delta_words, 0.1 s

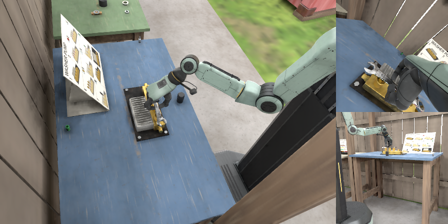R 41 880 673, -5 100 -2, -94 -6 -34, 8, tips 22 36 129, 24 71 131, 8 54 76, -13 52 68. Base. Camera 1817, 9 80 60, 99 -11 0

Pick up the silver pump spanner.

R up 5 open 5t500496500i499504500m500500500r500500500 B500500500
